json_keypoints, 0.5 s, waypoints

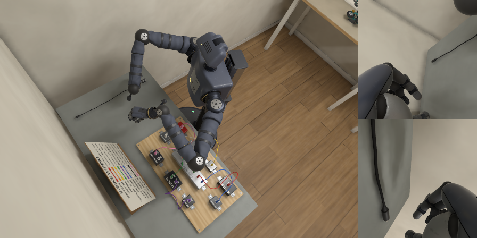R 404 -213 67, -74 -39 -55, 50 -86 -6, 10, tips 15 29 124, 15 65 125, 6 43 74, -10 40 66, -21 39 60. L 522 163 206, 41 11 -91, -73 63 -25, 10, tips 15 -29 124, 15 -65 125, 6 -43 74, -10 -40 66, -22 -39 60. Base. Camera 563 759 1448, -21 -40 -89, -96 24 12
{"right": {"points": [492.1, -166.0, 132.7, 396.2, -200.1, 67.4, 411.1, -225.7, 65.7], "thumb": [15.4, 29.4, 124.2], "index": [15.3, 64.7, 125.5], "middle": [5.8, 43.4, 73.8], "ring": [-9.6, 40.3, 65.5], "little": [-21.4, 39.0, 59.7]}, "left": {"points": [473.0, 150.4, 314.7, 510.7, 172.8, 201.9, 532.8, 153.7, 209.6], "thumb": [15.5, -28.9, 124.0], "index": [15.4, -65.0, 124.9], "middle": [6.2, -43.3, 74.3], "ring": [-9.8, -40.2, 65.8], "little": [-21.6, -39.2, 59.5]}, "base": [0.0, 0.0, 0.000]}

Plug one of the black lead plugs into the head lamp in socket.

{"right": {"points": [490.2, -172.4, 79.0, 394.8, -203.0, 11.3, 407.0, -229.7, 12.5], "thumb": [15.5, 29.1, 124.2], "index": [15.8, 64.9, 125.5], "middle": [5.7, 43.6, 74.0], "ring": [-9.6, 40.3, 65.6], "little": [-21.0, 39.1, 59.2]}, "left": {"points": [470.3, 148.1, 311.9, 507.9, 170.6, 199.1, 530.1, 151.4, 206.8], "thumb": [15.6, -28.8, 124.1], "index": [14.7, -64.5, 124.7], "middle": [6.1, -43.4, 74.5], "ring": [-9.9, -40.4, 65.0], "little": [-21.3, -39.3, 59.3]}}
